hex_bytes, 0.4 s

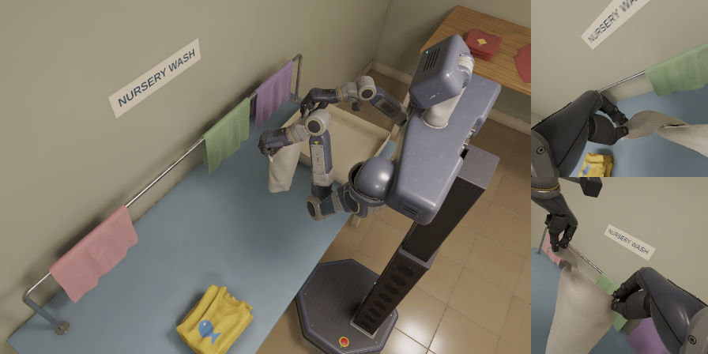R 172 985 1062, -54 84 -12, -84 -52 13, 0, tips 15 38 125, 25 48 125, 4 47 126, -10 43 56, -22 42 51. L 35 984 872, -17 98 3, 97 18 -18, 0, tips 15 -35 125, 24 -49 125, 8 -49 126, -10 -43 56, -22 -42 51. Base. Camera 2218, 2 79 61, 100 -3 0

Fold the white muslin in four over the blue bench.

800800800800800800FF6800800800800800800800800800800800800800800800800800800800800800FFF800800800800800800800800800800800800800800800800800800
